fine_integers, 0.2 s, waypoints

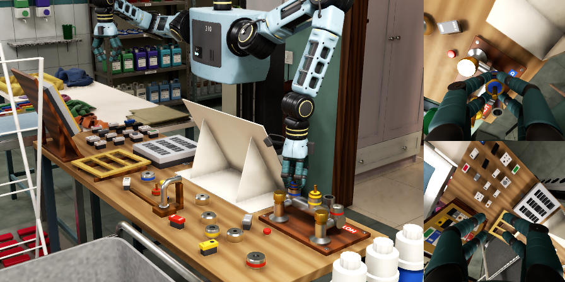R 320 -399 355, 0 0 -100, -71 71 0, 27, tips 19 -22 131, 19 22 131, -19 22 131, -19 -22 131. L 112 490 108, 0 0 -100, -80 -60 0, 6, tips 19 11 130, 19 -11 130, -19 -11 130, -19 12 131. Base. Camera 1011 1592 684, -47 -83 -31, -87 50 -1
32019,-39912,35540,12049,-28985,-35,2724,1858,-2173,13122,1857,2171,13132,-1857,2174,13132,-1857,-2175,13132,11231,49044,10799,-28121,13993,19,570,1912,1115,13028,1857,-1075,13033,-1857,-1075,12990,-1857,1236,13070,0,0,0

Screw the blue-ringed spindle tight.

32045,-39941,35522,12042,-28972,-50,2727,1858,-2187,13126,1857,2166,13138,-1857,2166,13138,-1857,-2167,13138,11282,48956,10836,-27947,14343,11,1126,1912,1512,13020,1857,-1477,13028,-1857,-1475,12986,-1857,1640,13066,-20,-11,1
